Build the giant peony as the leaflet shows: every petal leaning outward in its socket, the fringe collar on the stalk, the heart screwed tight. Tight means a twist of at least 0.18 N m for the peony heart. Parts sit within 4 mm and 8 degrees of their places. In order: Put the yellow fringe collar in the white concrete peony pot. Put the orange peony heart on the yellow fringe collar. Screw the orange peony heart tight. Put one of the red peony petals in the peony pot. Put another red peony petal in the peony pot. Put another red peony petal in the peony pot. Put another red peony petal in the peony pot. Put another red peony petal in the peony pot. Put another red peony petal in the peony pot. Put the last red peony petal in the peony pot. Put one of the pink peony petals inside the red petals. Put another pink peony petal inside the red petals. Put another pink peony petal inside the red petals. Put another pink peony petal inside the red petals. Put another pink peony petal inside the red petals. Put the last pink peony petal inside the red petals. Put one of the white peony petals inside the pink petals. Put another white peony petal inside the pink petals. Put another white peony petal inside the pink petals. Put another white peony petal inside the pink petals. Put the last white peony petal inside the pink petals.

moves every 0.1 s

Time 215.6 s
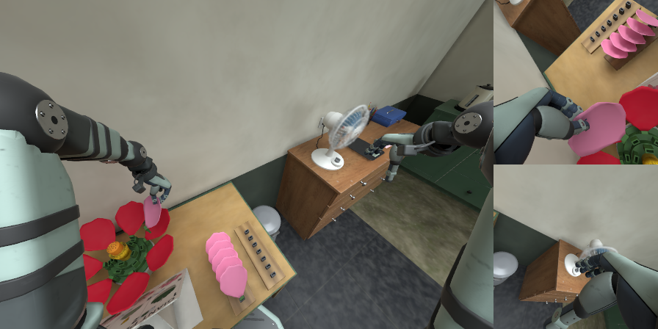C545 R584575326501600500504500600081t513490603i518589604m503590605r489590602e538508260 L419621326458584466435446446000t514465605i520455605m507456606r491464547e439519283

L487515469500521500500
L488521476500514501500
L489527483500507501500
L491526489
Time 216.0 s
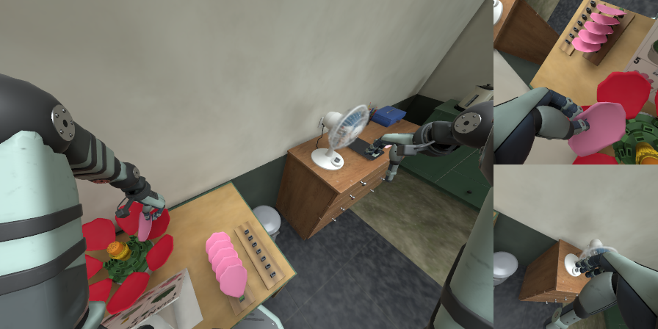C545 R584575327501600500504500600081t513490603i518589604m503590605r489590602e538508260 L413631317452584474427446458000t514465605i520455605m507456606r491464547e438521285

L493520494
L496510497500500500500
L500502498
L501499498
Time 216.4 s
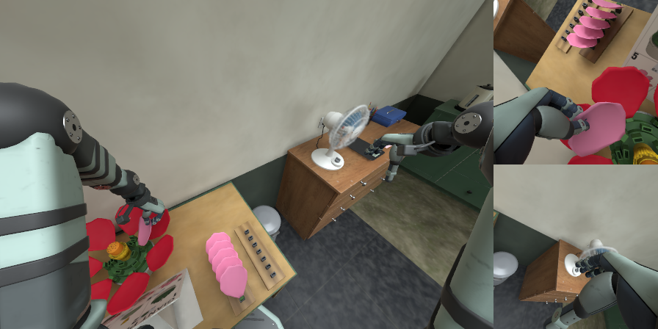C545 R584575326501600500504500600081t513490603i518589604m503590605r489590602e538508260 L412635316452584474427446459000t514465605i520455605m507456606r491464547e436524288

hold
hold
hold
hold
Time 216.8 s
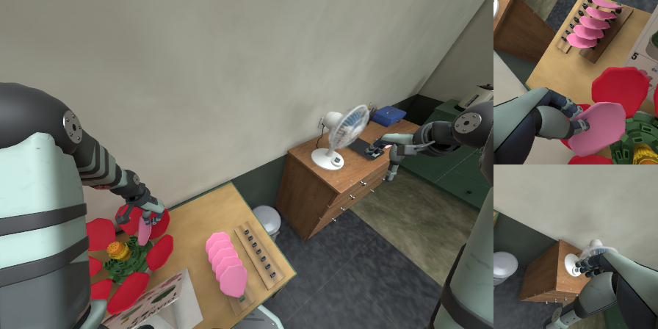C545 R584575326501600500504500600081t513490603i518589604m503590605r489590602e538508260 L412635316452584474427446459000t514465605i520455605m507456606r491464547e436524288

L501500499
hold
L501499499
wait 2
L498501500499504499500
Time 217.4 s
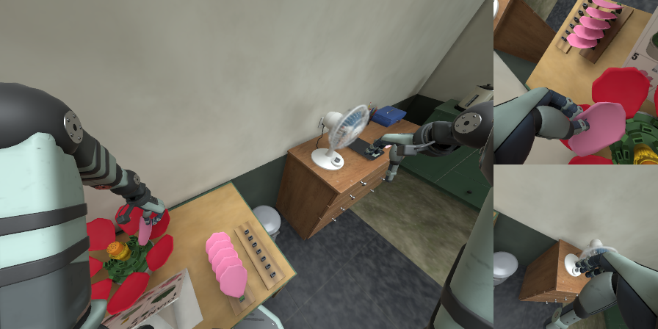C545 R584575326501600500504500600081t513490603i518589604m503590605r489590602e538508260 L412635316452584474427446459000t514465605i520455605m507456606r491464547e436524288

L495504500497508499500
L496505499497507499500
L497504500499504499500
hold
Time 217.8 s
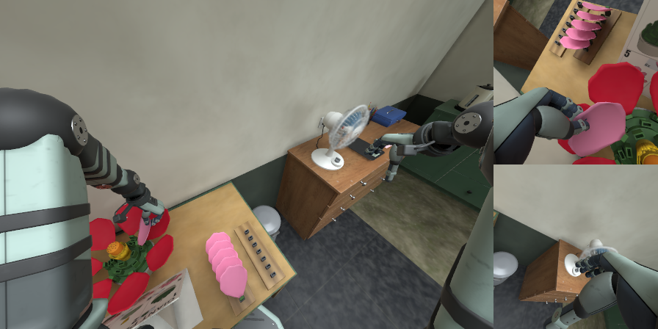C545 R584575326501600500504500600081t513490603i518589604m503590605r489590602e538508260 L410637317451584476423446468000t514465605i520455605m507456606r491464547e435526290

hold
hold
Lt499488496i499504499m498508496
hold
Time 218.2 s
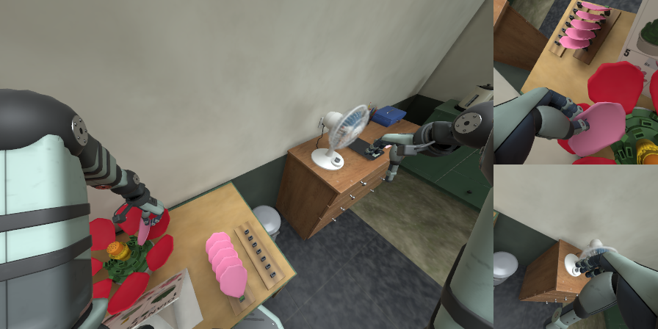C545 R584575326501600500504500600081t513490603i518589604m503590605r489590602e538508260 L410638317451584476422446468000t514465605i520455605m507456606r491464547e435526290

L500500498
L500501498
L501504498
L501507499
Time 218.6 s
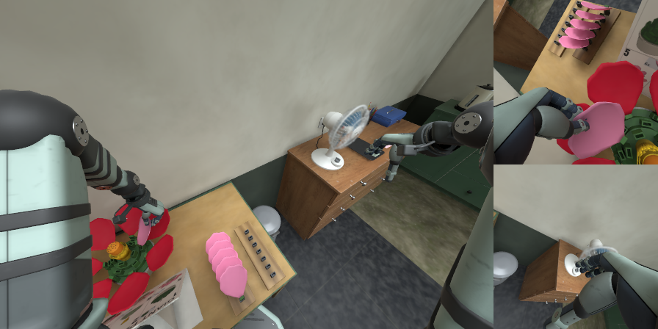C545 R584575326501600500504500600081t513490603i518589604m503590605r489590602e538508260 L410639316451584476422446468000t513465605i519454606m505457606r491464547e435527290

L500512499
L500516499
L499514497
L495512495499500501500t500488495i500505497m499506497
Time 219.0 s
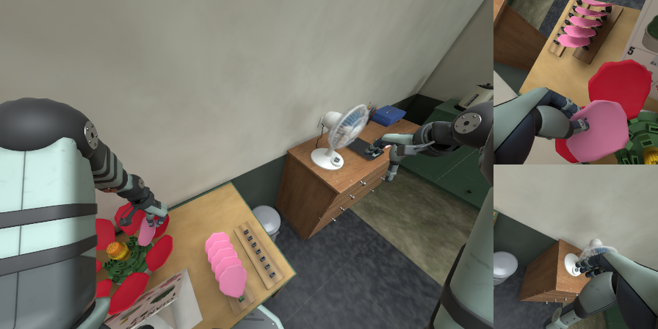C545 R584575326500600500504500600081t513490603i518589604m503590605r489590602e536508260 L411643318451584477422446468000t513465605i519454606m505457605r491464547e433530293

hold
hold
hold
hold
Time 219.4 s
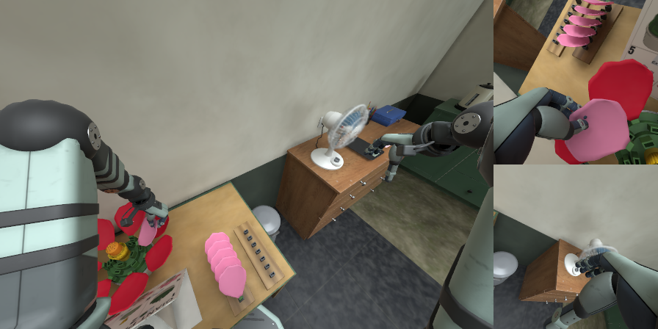C545 R584575326500600500504500600081t513490603i518589604m503590605r489590602e536508260 L411644318451584478422446468000t513463604i521453605m504456606r491464547e433530293

L492499494
L491492494
L493488495
L497487497
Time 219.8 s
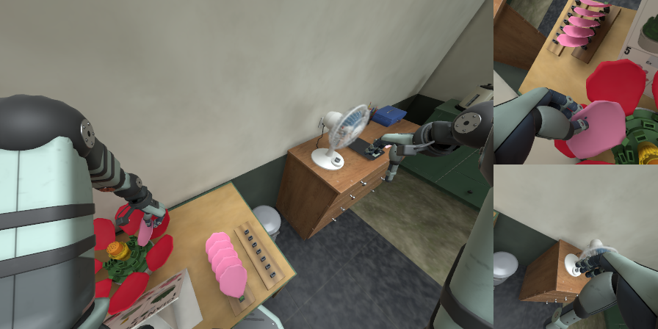C545 R584575326501600500503500600081t513490603i518589604m503590605r489590602e538508260 L410640316451584476423445468000t513464604i521453605m504456606r491464547e434528291

L500490499
hold
Lt501488496i498505499m500508496
hold
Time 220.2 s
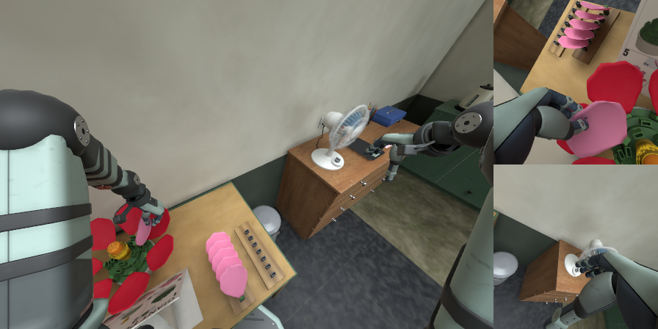C545 R584575326501600500504500600081t513490603i518589604m503590605r489590602e538508260 L410638317451584476423445468000t513464604i521453605m505456606r491464547e435526290

L500500499500500499500
L499499499501500496500
L498499499502501494500
L498501499502501495500
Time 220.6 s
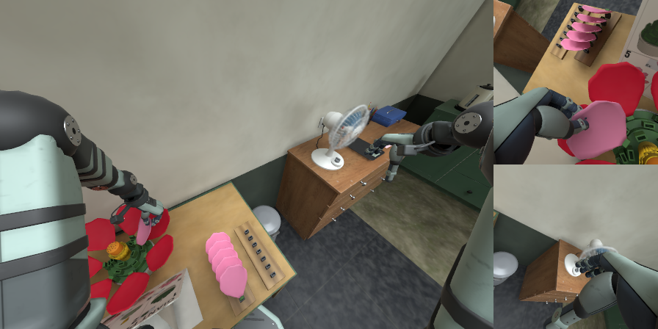C545 R584575326501600500504500600081t513490603i518589604m503590605r489590602e538508260 L410638316454586477420449468000t514464605i520453606m505456606r491464547e431526289

L499502498
L500503498500500499500
L501504499
L501505499
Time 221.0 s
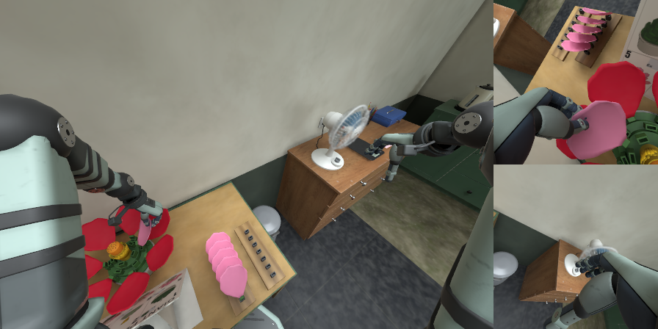C545 R584575326501600500504500600081t513490603i518589604m503590605r489590602e538508260 L410640316457588478418452468000t514464605i520453606m505456606r491464547e429528290

L501504499
L500504499
L499505498
L499506497
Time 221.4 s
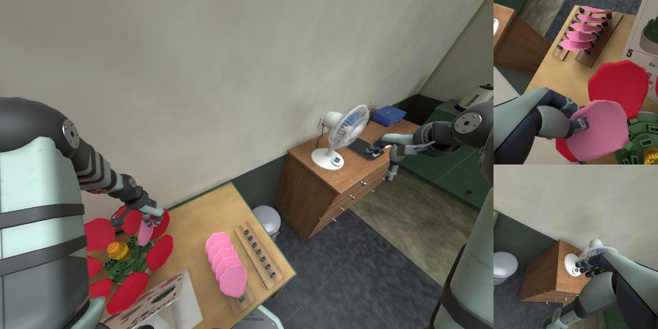C545 R584575326501600500504500600081t513490603i518589604m503590605r489590602e537508260 L410641317457588479418452468000t514464605i520453606m505456606r491464547e429529291

L498498498
hold
hold
hold
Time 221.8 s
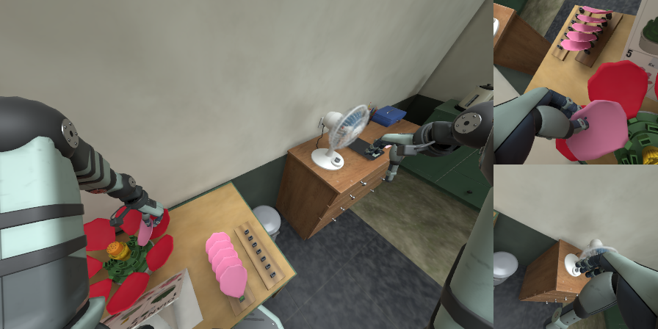C545 R584575326501600500504500600081t513490603i518589604m503590605r489590602e538508260 L410641317457588479418452468000t514464605i520453606m505456606r491464547e429528291

hold
hold
L499496498t499488495
L499492498
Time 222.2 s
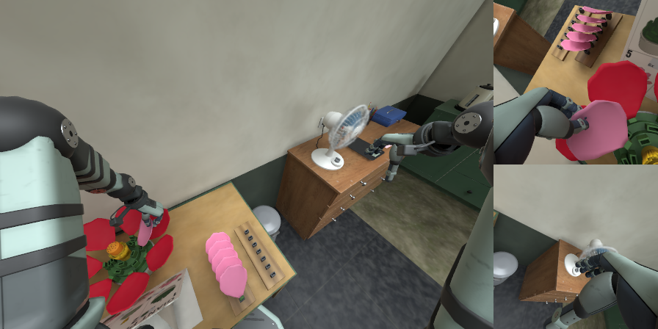C545 R584575326501600500504500600081t513490603i518589604m503590605r489590602e538508260 L410640316457588478418452468000t514464605i520453606m505456606r491464547e429528290

L500490498
L501491499
L501494499
hold
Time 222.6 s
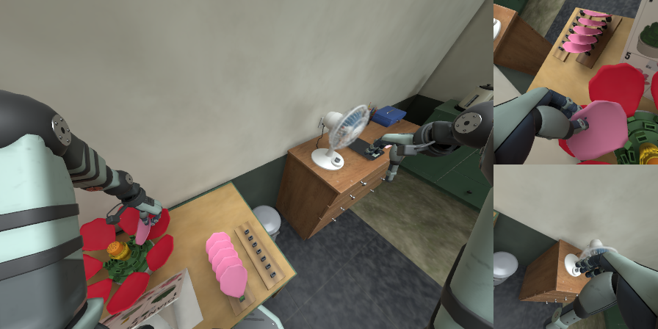C545 R584575326501600500504500600081t513490603i518589604m503590605r489590602e538508260 L410637316457588478418452468000t513464604i520453606m505456606r491464547e430526289

hold
hold
hold
L500501499499500497500
L500502500498501494500
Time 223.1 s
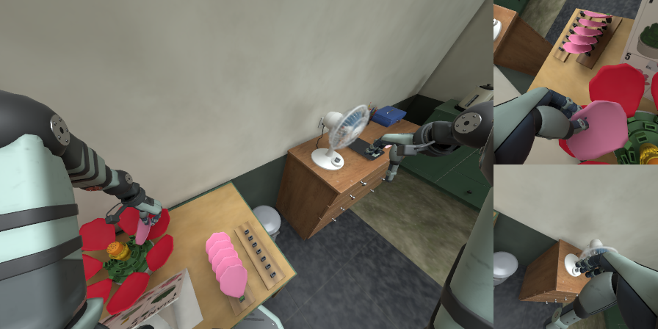C545 R584575326501600500504500600081t513490603i518589604m503590605r489590602e538508260 L410637316457588478418452468000t513464604i520453606m505456606r491464547e429526289

L500503500499501495500
L500504499500500497500
L501504499
L501504499
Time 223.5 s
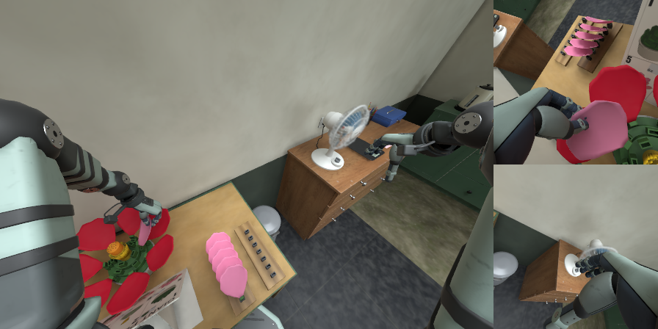C545 R584575326501600500504500600081t513490603i518589604m503590605r489590602e538508260 L410639317463590477415458469000t513464604i520453606m505456606r491464547e426528289

L501504499
L501504499
L500505499
L500505499
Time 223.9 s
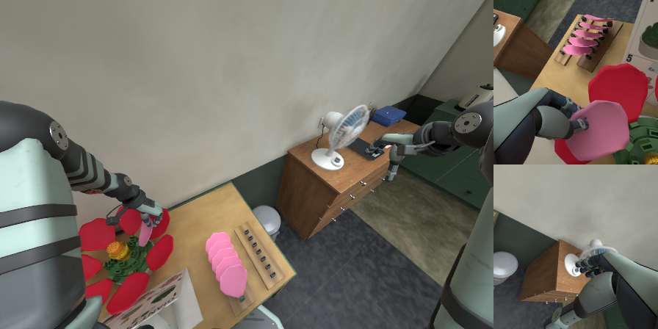C545 R584575326501600500504500600081t513490603i518589604m503590605r489590602e538508260 L410641317463590477415457469000t513464604i520453606m505456606r491464547e425530290

L500504499
L500504499
L501504499
L501504498
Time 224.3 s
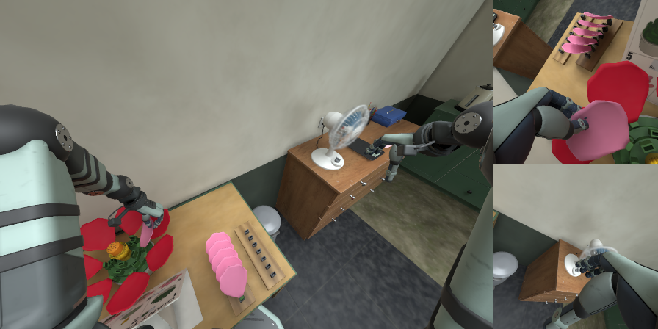C545 R584575326501600500504500600081t513490603i518589604m503590605r489590602e538508260 L410643317463590477415458469000t513464604i520453606m505456606r491464547e425531292

L501504498
L500504499
L500502499
hold
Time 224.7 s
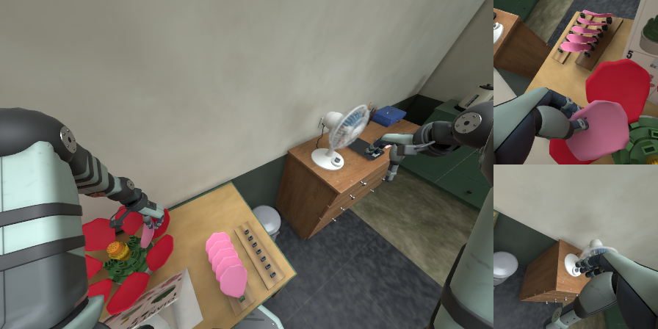C545 R584575326501600500504500600081t513490603i518589604m503590605r489590602e538508260 L410645317463590477415457469000t513464604i520453606m505456606r491464547e424533292

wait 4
L501499499
hold
hold
L501499498t500491497i500504499m500506497
Lt500497499i500501500m500502499
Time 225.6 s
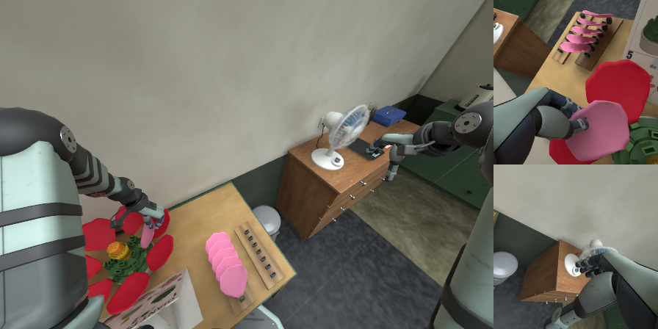C545 R584575326501600500504500600081t513490603i518589604m503590605r489590602e538508260 L410645317463590477415457469000t513464604i520453606m505455606r491464547e424532292

L501498499t500501500i500499500m500499500
hold
Lt500501500m500499500
Li500499500
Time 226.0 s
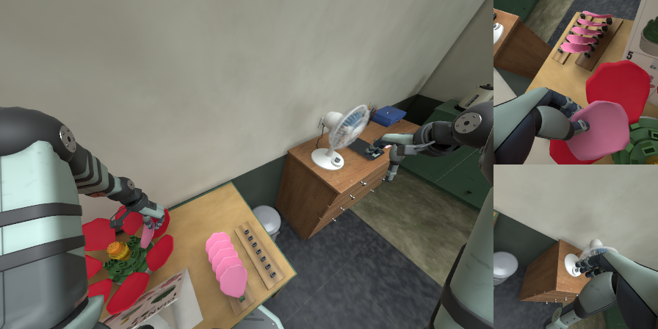C545 R584575326501600500504500600081t513490603i518589604m503590605r489590602e538508260 L410645317463590477415457469001t514466605i520451606m505454607r491464547e425532292

L501498499t500503500i500497500m500497500
L502495500t499508499i500494499m500494499r500501502
L504487500t499510500i500491500m500491499r500502505
L506480501t499512500i500490500m500490499r501502506
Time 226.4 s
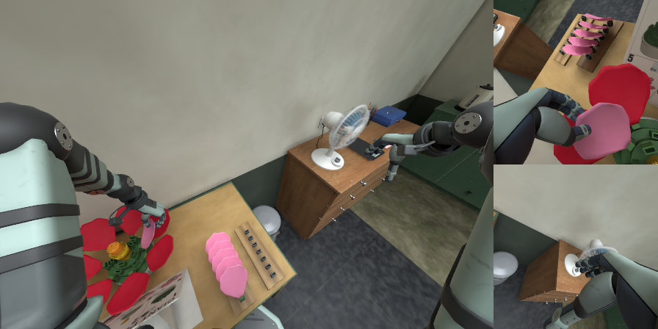C545 R584575326501600500504500600081t513490603i518589604m503590605r489590602e538508260 L412641317463590477415458469015t513474604i520444606m505447606r491466550e426530291

L507477501t500511500i500491500m500490499r500501505
L507479500500498500500t500507500i500495500r500500504
L510489500500493501500i500499500
L515500501500486501500r500500502
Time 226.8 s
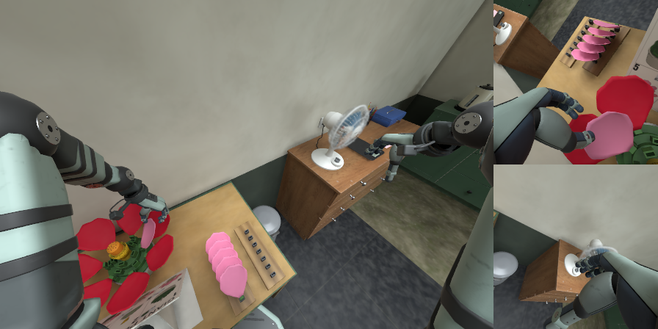C545 R584575326501600500504500600081t513490603i518589604m503590605r489590602e538508260 L415635318464590475418457463031t513482605i520438606m505439605r491466555e429525287

L522509502500479502500
L527513502500473503500
L530515502499468503500
L532516502499464503500
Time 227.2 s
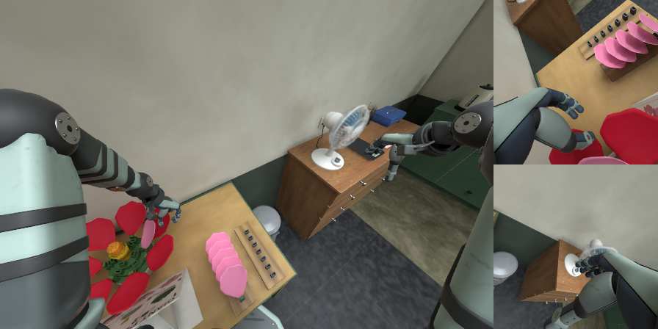C545 R584575326501600500504500600081t513490603i518589604m503590605r489590602e538508260 L428641319475588460443453432031t513482605i520439606m505438605r491466555e433526289

L532516502499463503500
L530515502498463503500
L530515502497463503500
L530516501497462502500
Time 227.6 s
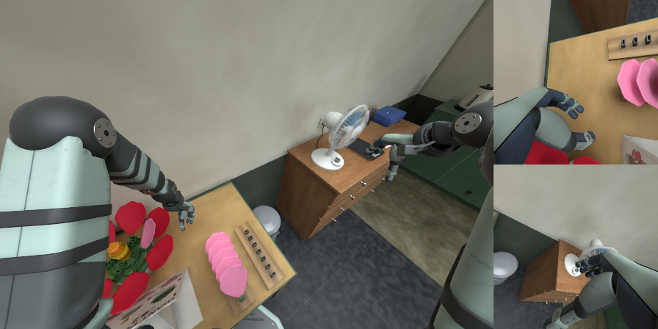C545 R584575326501600500504500600081t513490603i518589604m503590605r489590602e538508260 L442648320497585448491448415031t513482605i520439606m505438605r491466555e440530294

L530516501497463502500
L530515501497465502500
L528514500498470501500
L524512500498475500500
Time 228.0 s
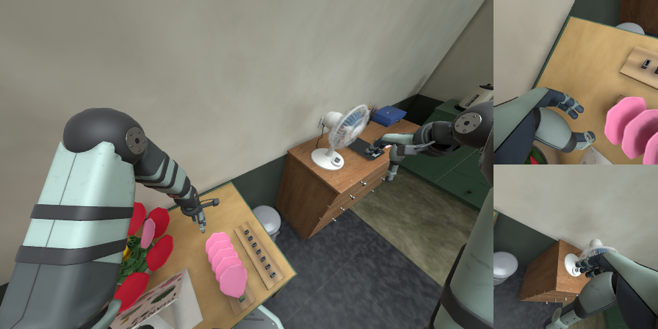C545 R584575326501600500504500600081t513490603i518589604m503590605r489590602e537508260 L455655321521584449533445423031t513482605i520439606m505438605r491466555e447535297

L518509500498482500500
L512506499499489500500
L506503499500495500500
hold
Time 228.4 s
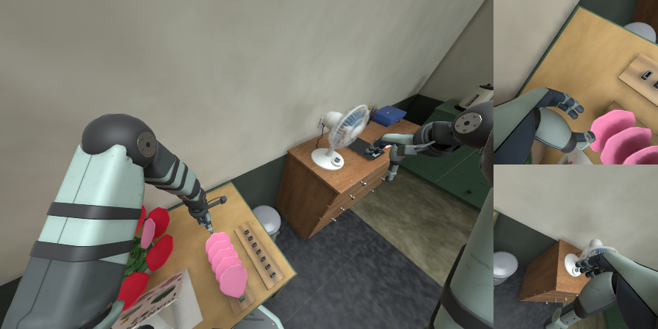C545 R584575326501600500504500600081t513490603i518589604m503590605r489590602e537508260 L460657321528583451544444430031t513482605i520439606m505438605r491466555e450538299

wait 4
L499500499
hold
hold
L499499499
hold
L500501499t500498500i500503500m500501501
L502506496t500494500i500506500m500504501
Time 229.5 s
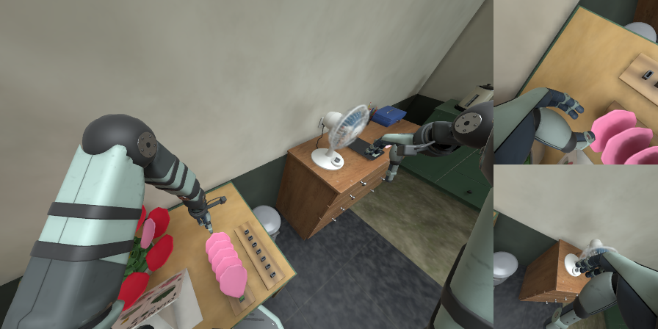C545 R584575326501600500504500600081t513490603i518589604m503590605r489590602e538508260 L460658321528583452544444430029t513482605i520440606m505439605r491466555e450539299

L505512492500499499500i500506500
L507516488t500495500i500506500m500506500
L507517488t500496500i500506500m500506500
L506515489t500496500i500506500m500506500
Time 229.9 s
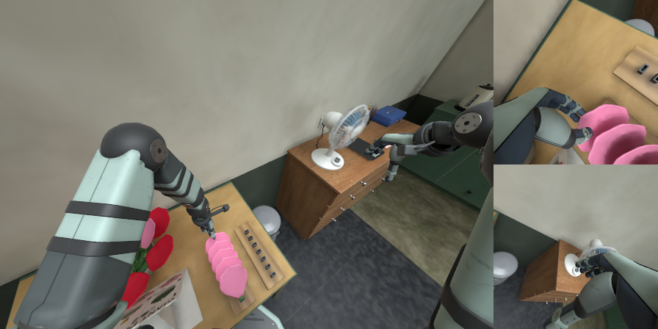C545 R584575326501600500504500600081t513490603i518589604m503590605r489590602e537508260 L463665316529583451544444430016t513475605i520448606m505446606r491466555e451543302

L505511491t500496500i500507500m500506500
L502505494t500495500i500507500m500506500
L500501497t500495500i499507500m500506500
Lt500495500i499506499m500506499
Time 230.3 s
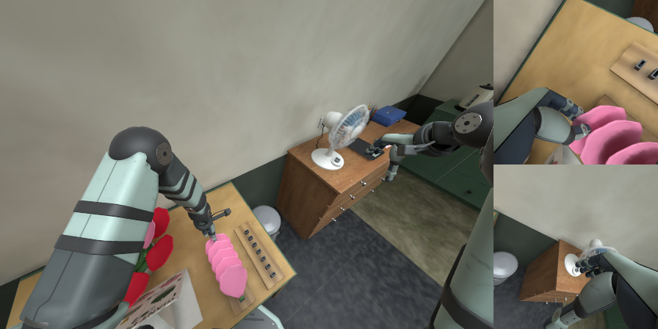C545 R584575326501600500504500600081t513490603i518589604m503590605r489590602e537508260 L464667315529583452544444430003t513470605i520455606m505453606r491466555e452546303

Lt500495500m500506499
hold
Lt500496498i499504499m500501499
Lt501491496i499506498m500502498r500500498
Lt501488495i498508497m500504497
Lt501489496i498507497r500500497
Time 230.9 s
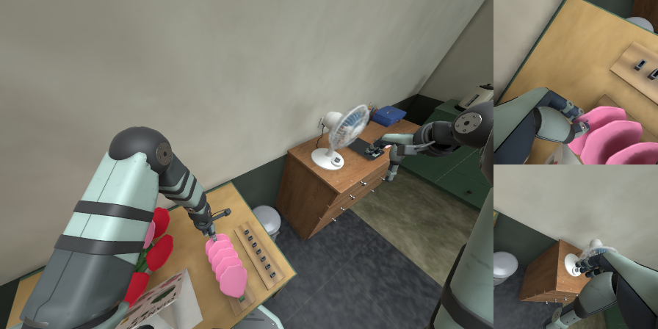C545 R584575326501600500504500600081t513490603i518589604m503590605r489590602e537508260 L464667315529583452544444430000t513467604i520458606m506457604r491466554e452546303

Li498507497
Lr500500498
Lr500500498
L500498499
L499491500r500500498
L499484500
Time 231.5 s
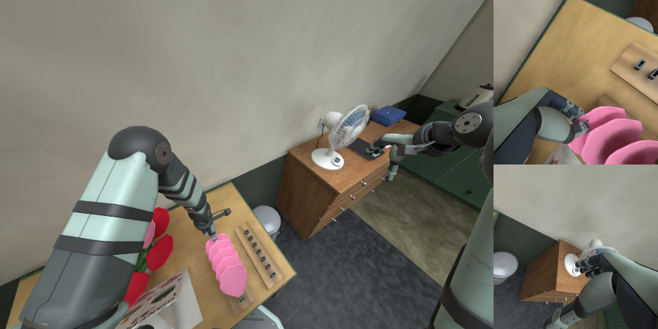C545 R584575326501600500504500600081t513490603i518589604m503590605r489590602e537508260 L464666315529583452544444430000t513468604i521458605m506457604r491466551e452545302

L498481502t501489496r500499498
L495479506
L490479514
L487480521r500499498
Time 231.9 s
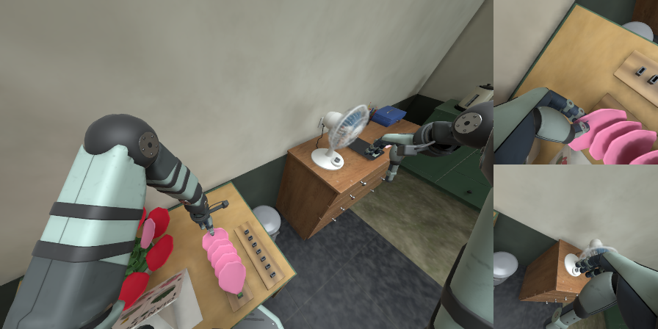C545 R584575326501600500504500600081t513490603i518589604m503590605r489590602e537508260 L461657318529583452544444430000t513468604i521458605m506457604r491465549e450538299

L485475525
L483468527500501500500
L482463525501502501500
L482461522501503501500
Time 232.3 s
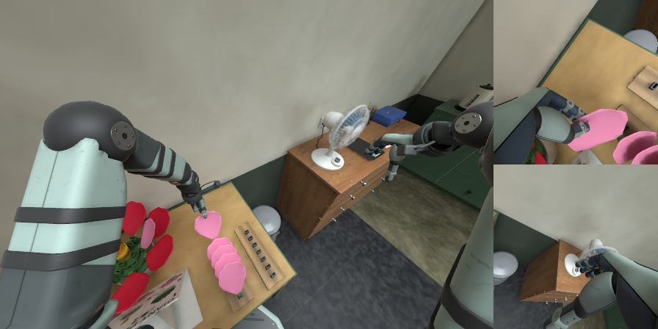C545 R584575326501600500504500600081t513490603i518589604m503590605r489590602e538508260 L454644330528583452543444429000t513468604i521458605m506456604r491465547e446531294

L481457519502506501500
L478452517503509502500
L474449517503510502500
L470448517502510502500
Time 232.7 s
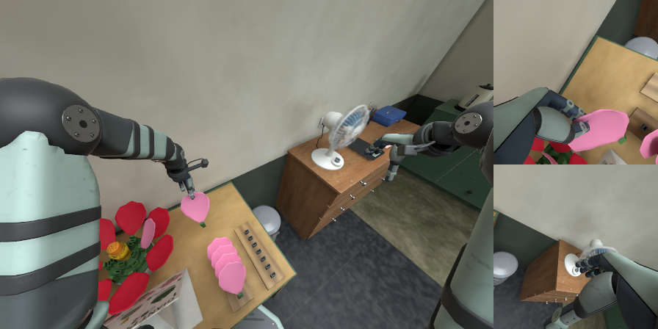C545 R584575326501600500504500600081t513490603i518589604m503590605r489590602e537508260 L444623338520585452536448422000t513467604i521458605m506456604r491465547e443522286

L466448517502510503500
L462452515502510503500
L457459512501511502500
L451467509500511502500
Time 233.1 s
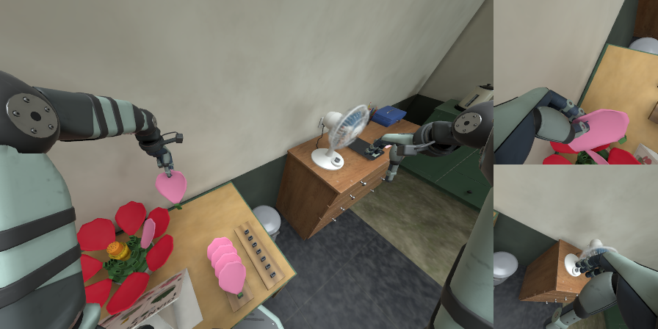C545 R584575326501600500504500600081t513490603i518589604m503590605r489590602e537508260 L427602345510587452524451416000t513467604i521458605m506456604r491465547e438517281

L447483504499510502500
L446499499499510501500
L447517493498510500500t503489496r500499500
L449529488498509499500
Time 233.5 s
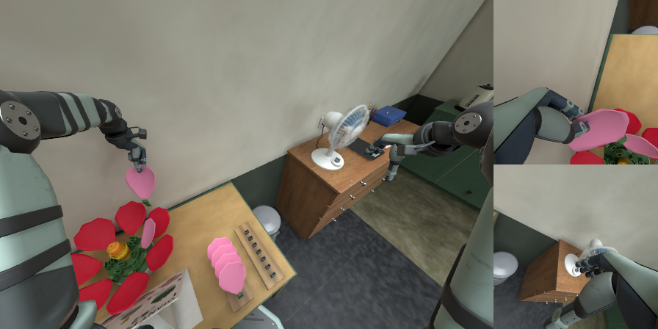C545 R584575326501600500504500600081t513490603i518589604m503590605r489590602e538508260 L403601345501586449511449415000t513467604i521458605m506456604r491464547e429521284

L454538485498507499500
L460541483498506498500
L470536484499505498500
L479530487499504498500
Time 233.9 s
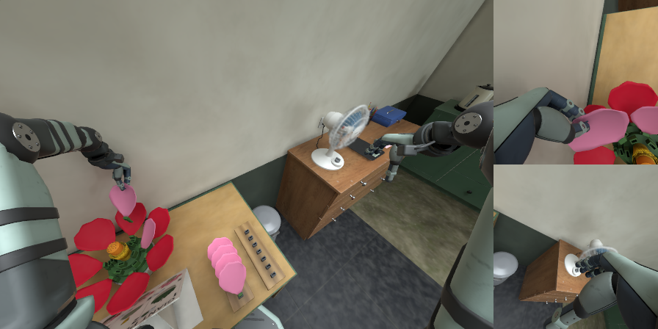C545 R584575326501600500504500600081t513490603i518589604m503590605r489590602e538508260 L386618339498585447501447415000t513467604i521458605m506456604r491464547e417530287

L488529490
L494531492
L499528494
L501521496
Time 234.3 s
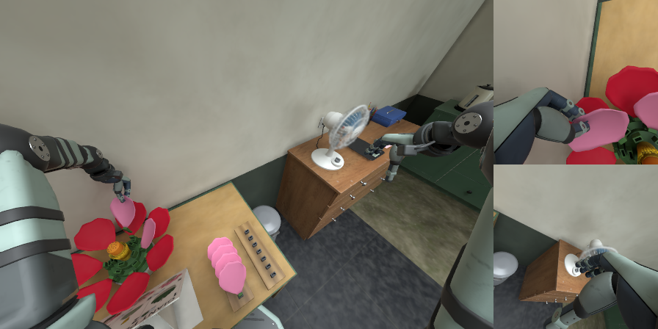C545 R584575326501600500504500600081t513490603i518589604m503590605r489590602e538508260 L382631336498584446499446416000t513467604i521458605m506456604r491464547e413537290

L501511497
hold
L502499498
hold
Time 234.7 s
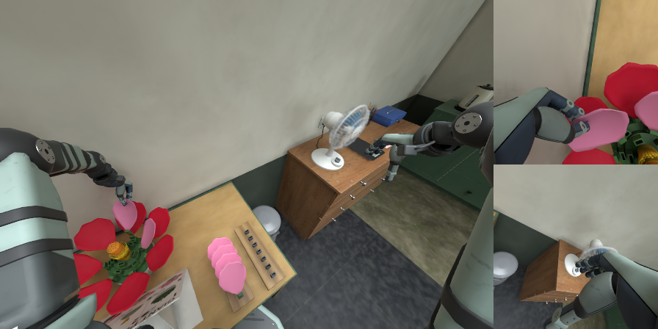C545 R584575326501600500504500600081t513490603i518589604m503590605r489590602e538508260 L382635335498584446499446416000t513467604i521458605m506456604r491464547e412539291

hold
L501502496499497503500
L500505493498493505500
L501506493499493505500
